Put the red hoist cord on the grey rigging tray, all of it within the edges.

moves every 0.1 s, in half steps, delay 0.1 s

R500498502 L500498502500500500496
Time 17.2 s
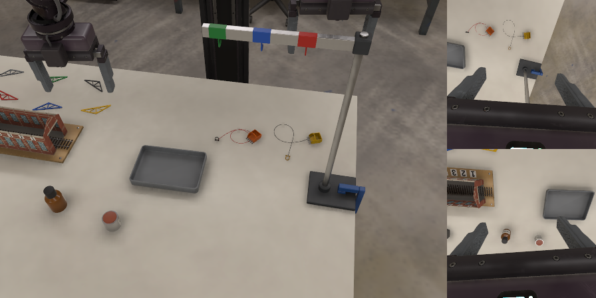C550 R427632397500600500600500495110e396542463 L541614398500600500600500495110e580529461

L494508504498504500500
L486522507496510502486
L475540512494518502500
L465558515492526503476
L459572517490532505500e509540481
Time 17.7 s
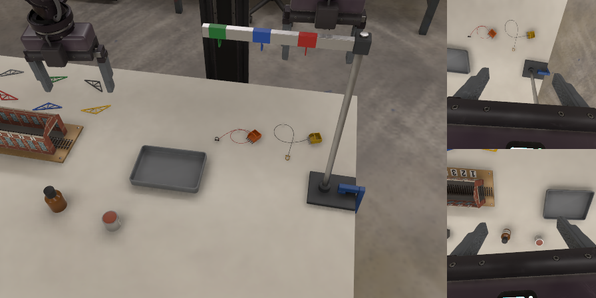C550 R427632397500600500600500495110e396542463 L536621399499600497599501484093e581531461

L453576517488534507489e512554477
R500498504 L453576517488534507500e504552476
L453576517488534505490
L451578518488536505500
L451576518488536507491
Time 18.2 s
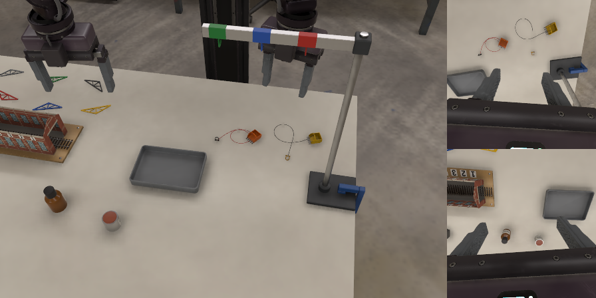C550 R427632398500600500600500495110e396542463 L523643403492599488588502453065e583543455

L455574517490534507500
L459570517490532505496
L465556515490526505500
L475538512492518503500
L486522507496510502500
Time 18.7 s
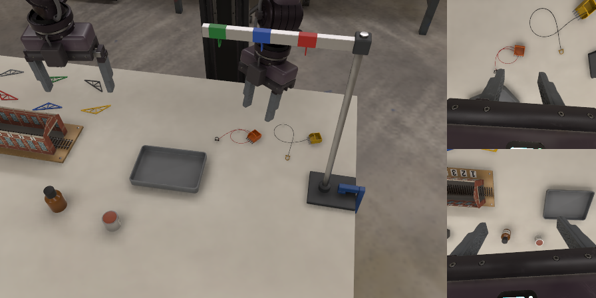C550 R427632397500600500600500495110e396542463 L512662407483597484570500429052e580553450

hold
hold
hold
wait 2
L500498504
hold
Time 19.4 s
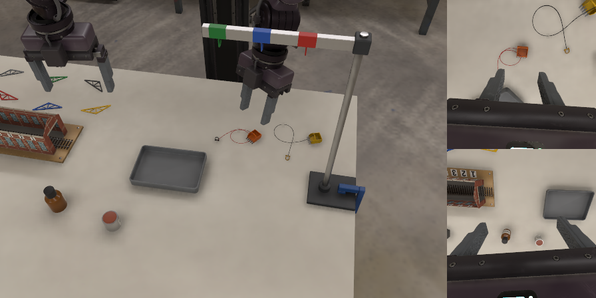C550 R427632398500600500600500495110e396542463 L511663408482597483568500427052e579555449

hold
L500500502500500500492
L502518504e496522494
L502540504500498500500e497542492
L502554504e497554492
L502558504e500564494
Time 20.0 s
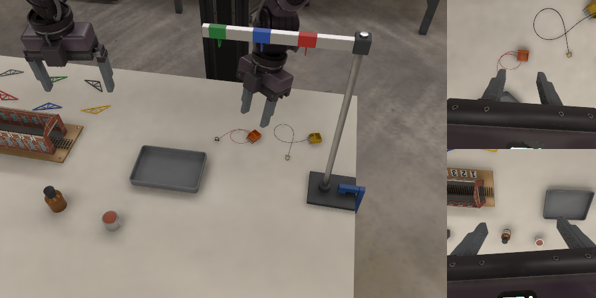C550 R427632398500600500600500495110e396542463 L511668408482597483569500428044e579559449

L502552504
L502540504
L500520502
hold
L500498502
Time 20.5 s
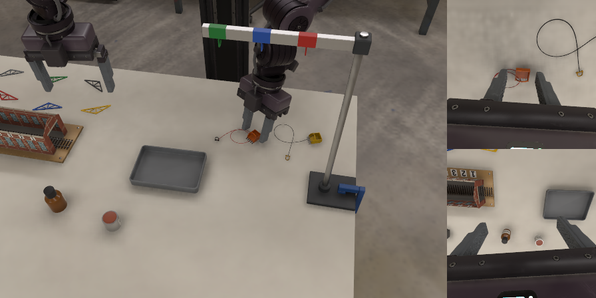C550 R427632398500600500600500495110e396542463 L511680408482597483569500428044e579570448

L500498504500498500460
L500498502500498500460
L500500502500500500460
hold
L502498502500500500463
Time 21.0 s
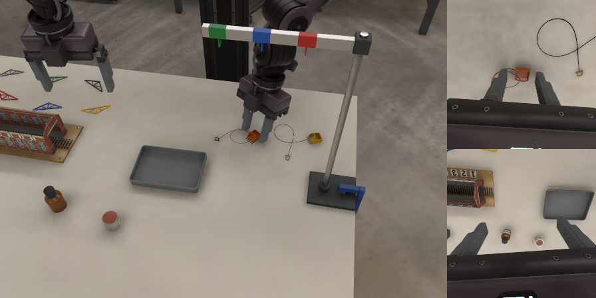C550 R427632398500600500600500495110e396542463 L511680408482597483570500428037e579570448

hold
L500498502
hold
hold
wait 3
R494500502 L502484502498502496500
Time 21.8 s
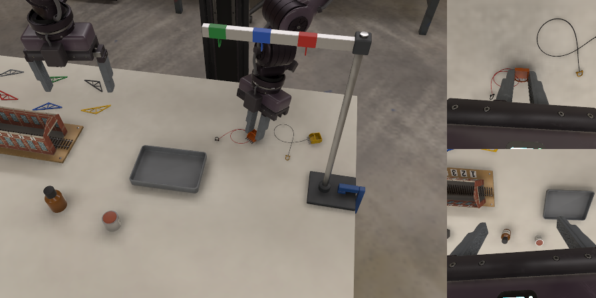C550 R427632398500600500600500495110e396542463 L511680408482597483570500428021e579570448

R484500503 L500468502493504492500
R472498504 L492450499491506489500
R464498507 L484434499491508483500e467456488
R458498507 L468418496488510479500e447446484
R454498505 L456412495486510477500e431446483
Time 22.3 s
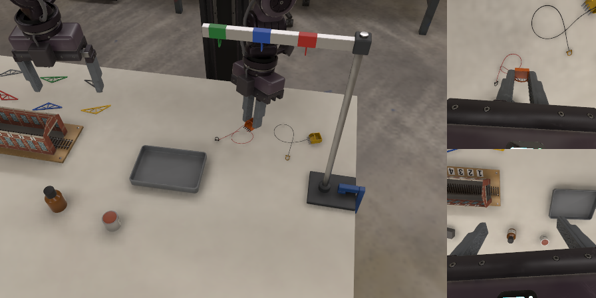C550 R421632398500600500600500495110e394542465 L509668408491597477565488425021e576563447

R456498503 L447408494486510477500e419446486
R462500505 L443408494486512477500e411450490
R472498506 L447408494486512477500e410450498
R482496503 L453408493486510477500e412444508
L463408491486510477500e411430522
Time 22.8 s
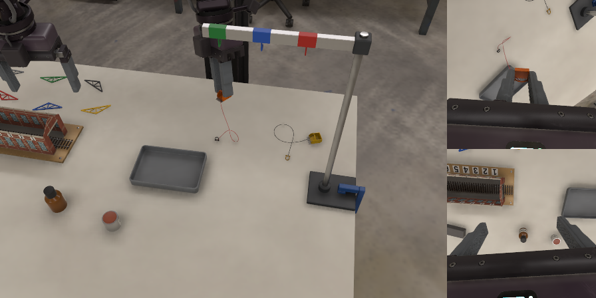C550 R410632398500600500600500495110e390543468 L494642405509593464551465422021e555547444

R500498504 L473408486486510477500e420426534
L483408481486510477500e436442535
L488410475486512479500e448458530
L486422469489510481500
L481438465491508485500
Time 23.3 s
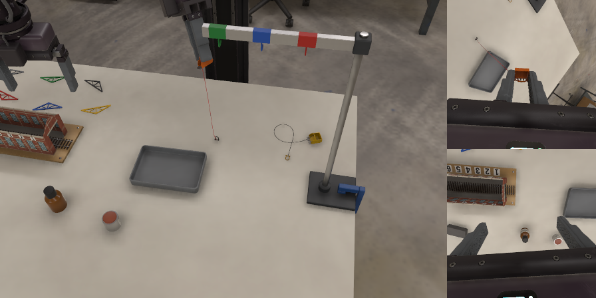C550 R409632399500600500600500495110e389543468 L487617400524584451533446423021e536530453

L479458465493506490500
R502498502 L477474466494502494500
L477486466
L480496467
L482500473500502500500
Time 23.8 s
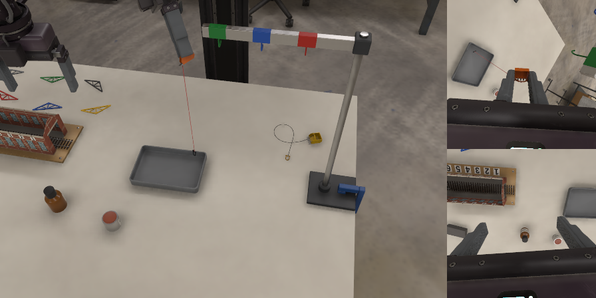C550 R409632398500600500600500495110e389543468 L480609389528580447527440425021e524529456

L484498479
L491498485
L495500490
L498498496
hold
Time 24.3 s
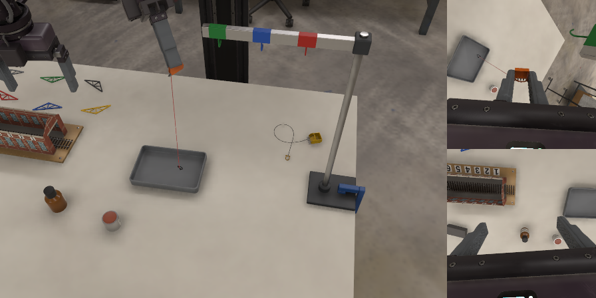C550 R409632398500600500600500495110e389542468 L476609384528580446526440424021e519533456

hold
hold
hold
hold
R504496506 L504500504
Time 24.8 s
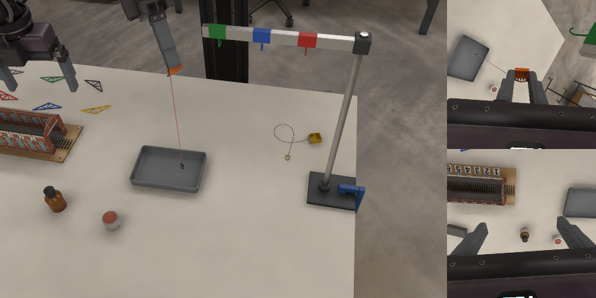C550 R409632398500600500600500495110e389542468 L476609384528580446526440425021e519533456

L506500504
hold
hold
hold
hold
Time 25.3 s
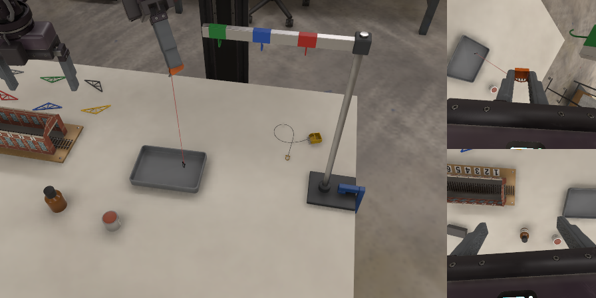C550 R410632399500600500600500495110e389542469 L477609384528580446526440425021e519533456

hold
hold
hold
hold
hold
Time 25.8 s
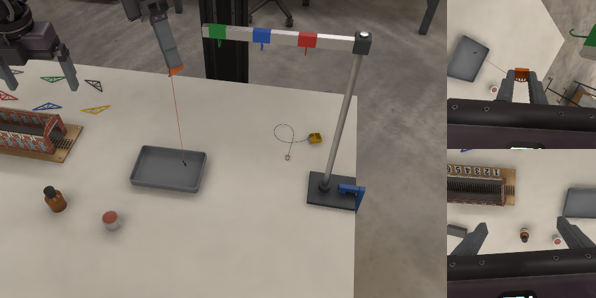C550 R410632399500600500600500495110e389542469 L477609384528580446526440425021e519533456

hold
hold
hold
hold
hold
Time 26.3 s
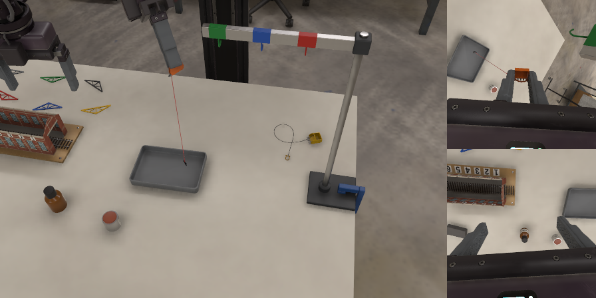C550 R410632399500600500600500495110e389542469 L477609384528580446526440425021e519533456

hold
hold
hold
L507516508
L509534513
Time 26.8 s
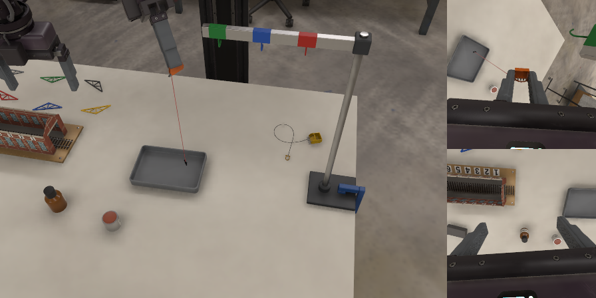C550 R410632399500600500600500495110e389542469 L477610384528580446526440425021e519533456

L501546516502500504500e499518490
L487552517505500508500e495524490
L471552516505502512500e491530489
L461548513507504514500e489534489
L455544511507504516500e487532491
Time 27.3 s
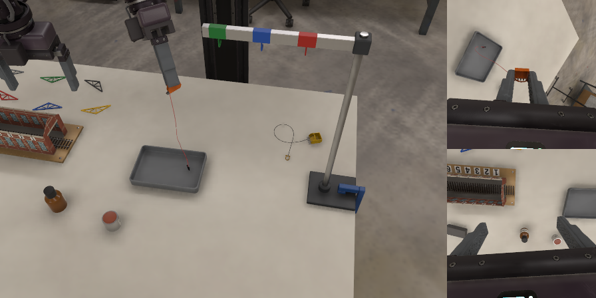C550 R410632399500600500600500495110e389542469 L472623387522583449529444422021e519538453

L455542511507504516500
L457542511507504516500
L457544509507504518500
L456546507507504518500
L462546503507504518500e497552486
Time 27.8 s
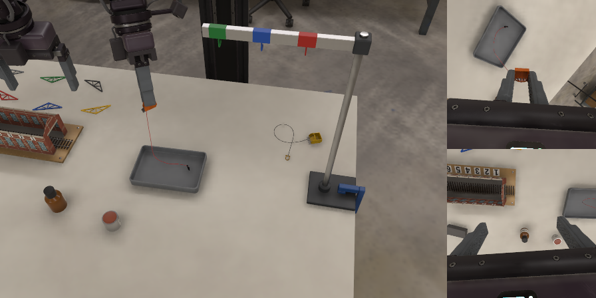C550 R410632399500600500600500495110e389542469 L459636389508589455534455417021e517546451

L484550495509504517500e519554479
L509552487509504517500e534544475
L525550486507504520500e548528476
L529550490507504520500e555530478
L530550494509504519500e553536480
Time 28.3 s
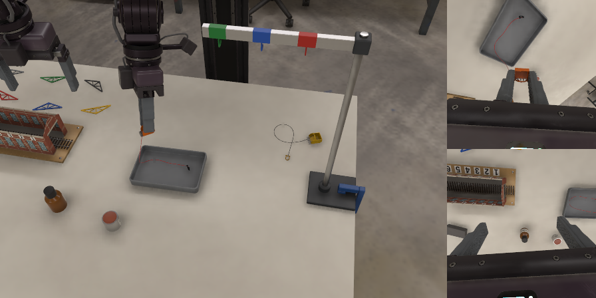C550 R410632399500600500600500495110e389542469 L458651387491592462537468413021e524557446

L528550496509504519500
L528550496509504517500
L528552498509504517500
L526550498507504518500
L520548499507504516500
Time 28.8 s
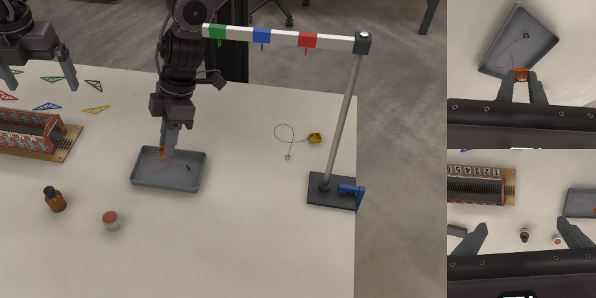C550 R410632399500600500600500495110e389542469 L465666385474592471538483409021e539566441

L510544501505502510500
L500540504502500506500
L496534506e484524503
L496528506
L498514504
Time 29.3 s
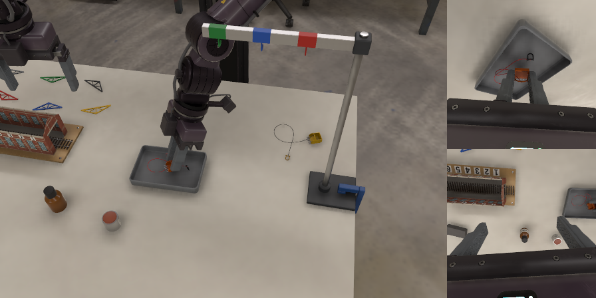C550 R409632399500600500600500495110e389542469 L466678385467591475538488408021e542575441

hold
hold
hold
L502498502
hold
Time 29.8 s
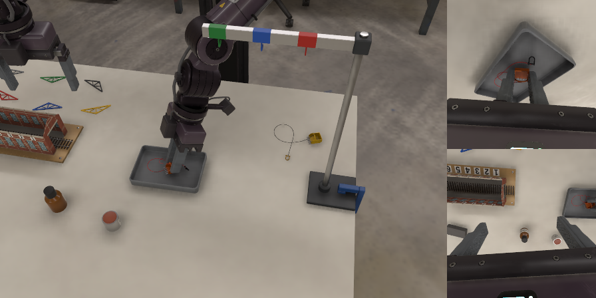C550 R410632399500600500600500495110e389542469 L466679385467591475538488408021e541576442

hold
hold
hold
hold
hold
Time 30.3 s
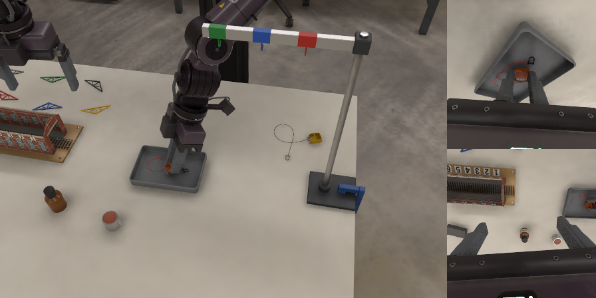C550 R410632399500600500600500495110e389542469 L466679385467591475538488408021e541576442

hold
hold
L502498502500500500518
hold
hold
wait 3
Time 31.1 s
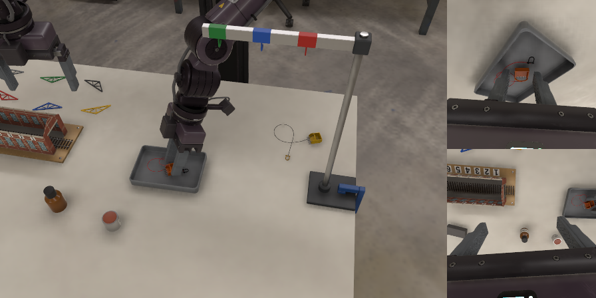C550 R410632399500600500600500495110e389542469 L466679385467591475538488408039e541576442

L502488504
L502470504
L502448504498500500500
L500428506496500498500
Re507502491 L497416510492500495540e502444500
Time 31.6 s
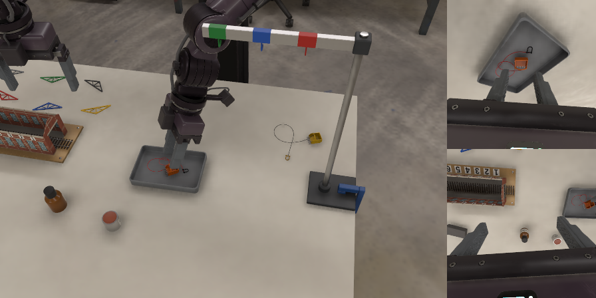C550 R410632399500600500600500495110e389542469 L466671385468591474538487409039e543573441

L493416515485500489540
L493428515485500489540
L495446512489500493540
L499468508496500496540
L500486504498500498540
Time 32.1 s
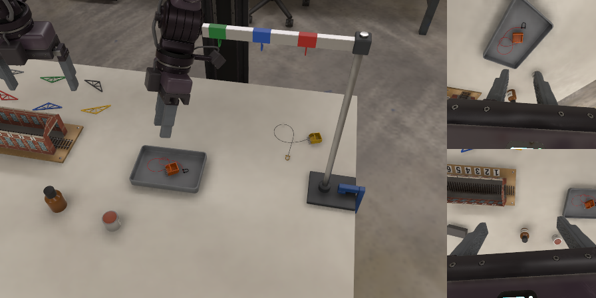C550 R409632399500600500600500495110e389542469 L464652388474590464537475411039e544558442

L502498502500500500540
L502500502500500500540
L502498504500500500535
hold
L502498502
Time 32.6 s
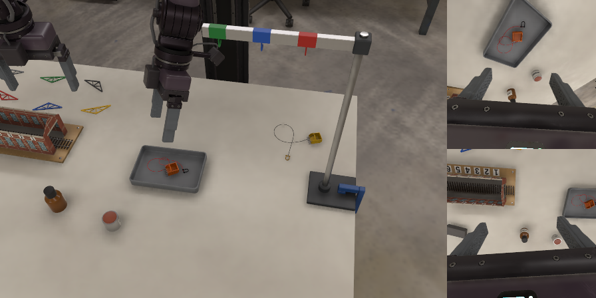C550 R410632399500600500600500495110e389542469 L464651389475590464537474411099e544558442

hold
hold
hold
hold
hold
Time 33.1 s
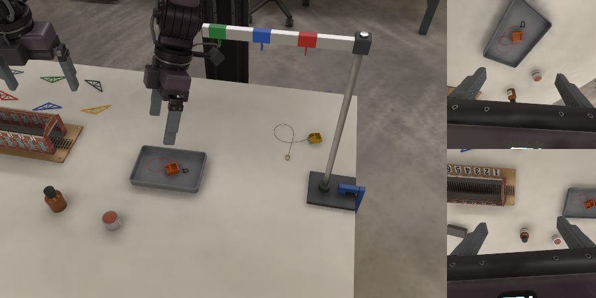C550 R410632399500600500600500495110e389542469 L464651388475590464537474411109e544558442

hold
hold
hold
hold
hold
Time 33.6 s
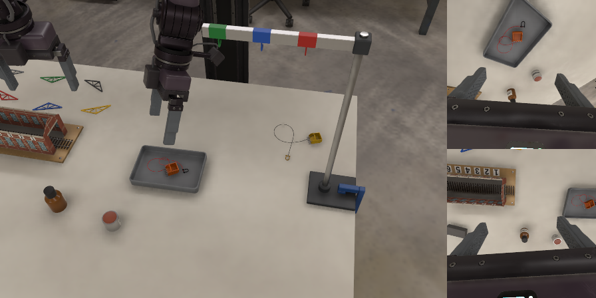C550 R410632399500600500600500495110e389542469 L464651388475590464537474411109e544558442

done
